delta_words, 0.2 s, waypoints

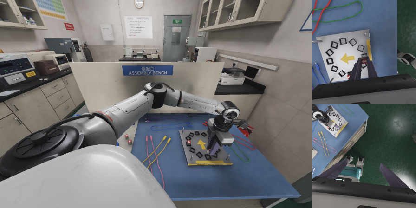R 310 52 -65, 0 100 0, 59 0 -81, 128. L 290 500 338, 1 100 -1, 2 -1 -100, 19. Base. Head 54 32. Camera 577, 0 53 85, 100 0 0

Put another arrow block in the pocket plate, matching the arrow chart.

R right 0 L left 1 down 3 tipaway 0 close 19 B500500500
